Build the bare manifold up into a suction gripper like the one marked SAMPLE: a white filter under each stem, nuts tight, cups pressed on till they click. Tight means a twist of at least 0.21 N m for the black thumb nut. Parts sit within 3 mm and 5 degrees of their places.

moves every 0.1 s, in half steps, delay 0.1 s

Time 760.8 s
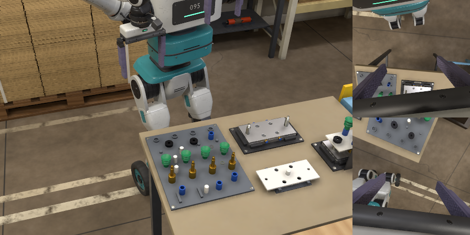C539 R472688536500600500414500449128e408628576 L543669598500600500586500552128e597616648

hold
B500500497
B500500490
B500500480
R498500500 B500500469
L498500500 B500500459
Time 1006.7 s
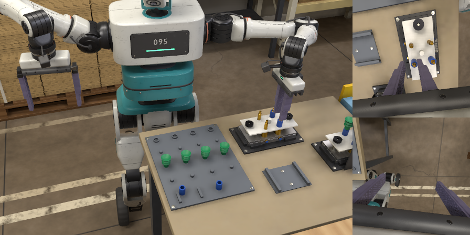C539 R409688485500600500401500483128e364629545 L587720515500600500470500595031e618674577

L426524422500488500500
L426530422500488500500
L426530422498488500500
L426528422498488500500
L426528422498488500500
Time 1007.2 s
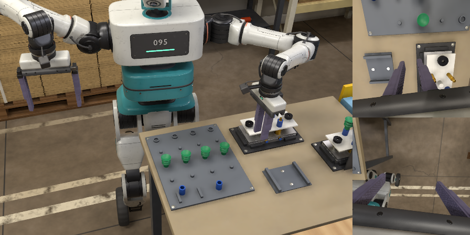C539 R409688485500600500401500483128e364629545 L569726496500600501460499592031e611675555

L426530422498488502500
L426530422498488502500
L426528422498488500500
L428528422498488500500
L431528425498488500500
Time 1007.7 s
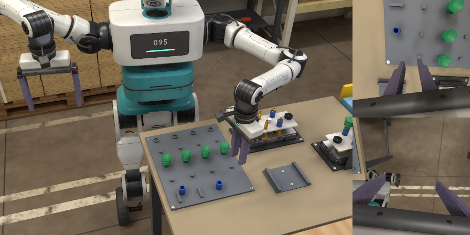C539 R409688485500600500401500483128e364629545 L546734473500600501449499586031e589679529

L443522438496490501500
L460516455496494501500
L479510473498496500500
hold
L498500498
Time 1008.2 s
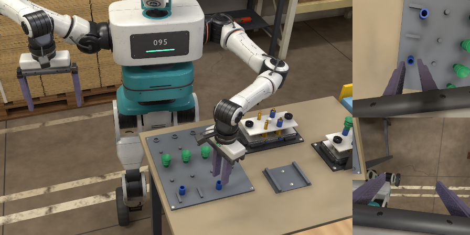C539 R409688485500600500401500483128e364629545 L535739460500600501443499582031e578679521

hold
hold
L500512500
L500524500
L500530500
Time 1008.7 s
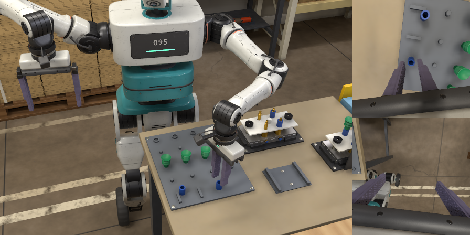C539 R409688485500600500401500483128e364629545 L535741460500600500443500582031e578681521

L500528500
L502522500
L502514500
L500506500
hold
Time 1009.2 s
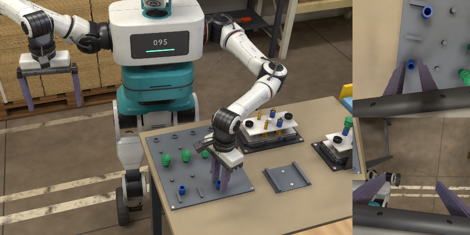C539 R409688485500600500401500483128e364629545 L535746460500600500443500582031e578683522

L500500500500500502469
hold
hold
hold
hold
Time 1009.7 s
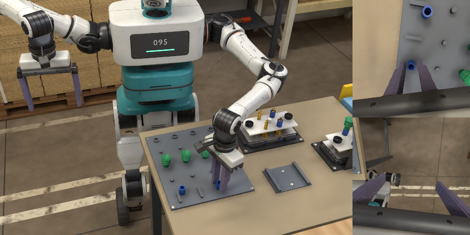C539 R409688485500600500401500483128e364629545 L535746460499600500443500582020e578683522

hold
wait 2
L506492509500502500500
L514484523500504500500
L527476546500506500500
L540470567500508500500
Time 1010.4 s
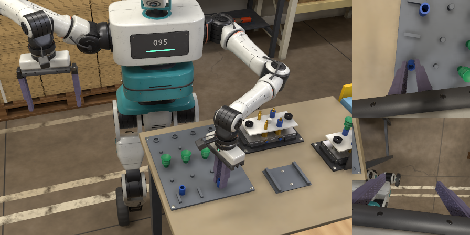C539 R409688485500600500401500483128e364629545 L537744464500600500445500584019e584682525

L547466581500510500500
L550466587502512500500
L552466588504512501500
L552466588504512499500e562482569
L551466590502512498500e555480572
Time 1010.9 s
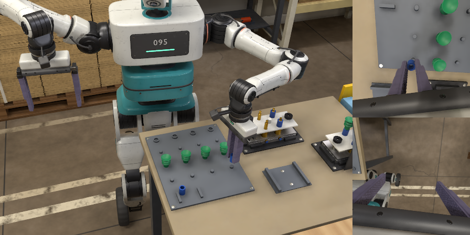C539 R409688485500600500401500483128e364629545 L549736484500600499453501588019e600680539

L551464590502512500500e553482580
L552464588504512501500
L552466588504512501500
L552464588502512500500
L552464588502512500500
